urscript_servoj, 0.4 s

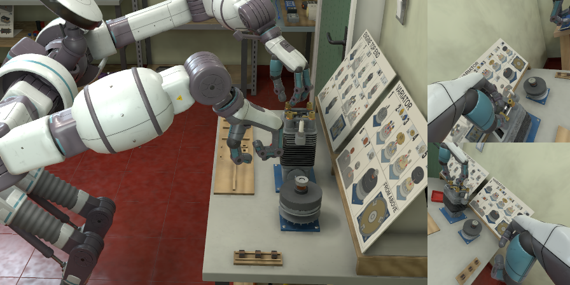R joints -4 103 59 94 104 -70 -3, 719 -525 287, 0 0 -100, 94 34 0, 9, tips 24 37 133, 26 79 135, 9 54 93. L joints 142 21 -87 90 80 -67 40, 816 -133 264, 4 -3 -100, -84 54 -5, 18, tips 21 -39 153, 34 -78 154, 9 -77 154. Torso joints 280. Base. Camera 686 -1513 896, -5 87 -49, 100 5 -1
servoj([-0.0728, 1.8037, 1.0323, 1.6488, 1.8133, -1.2210, -0.0556]) # right
rq_move(237) # right
set_thumb([0.024, 0.037, 0.133]) # right
set_index([0.026, 0.079, 0.135]) # right
set_middle([0.009, 0.054, 0.093]) # right
servoj([2.4771, 0.3684, -1.5183, 1.5631, 1.3975, -1.1737, 0.7058]) # left
rq_move(216) # left
set_thumb([0.021, -0.039, 0.153]) # left
set_index([0.034, -0.078, 0.154]) # left
set_middle([0.009, -0.077, 0.154]) # left
set_torso([0.280])
set_base([0.000, 0.000, 0.0000])

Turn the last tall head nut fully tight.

servoj([-0.0698, 1.8033, 1.0340, 1.6484, 1.8136, -1.2243, -0.0558]) # right
rq_move(236) # right
set_thumb([0.024, 0.038, 0.133]) # right
set_middle([0.009, 0.054, 0.092]) # right
servoj([2.5338, 0.3456, -1.5742, 1.6035, 1.2871, -1.2984, 1.0505]) # left
rq_move(215) # left
set_thumb([0.022, -0.039, 0.153]) # left
set_index([0.033, -0.078, 0.154]) # left
set_torso([0.278])
set_base([0.000, 0.000, -0.0001])
